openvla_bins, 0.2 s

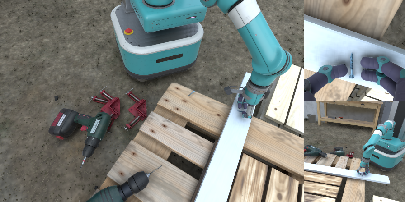R 343 39 611, 9 64 76, 18 -76 62, 15, tips 0 -16 108, 10 14 109, -10 14 109. Camera 716, -2 -56 -83

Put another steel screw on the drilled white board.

128 127 126 130 132 134 37 128 128 128 128 128 128 128 128 128
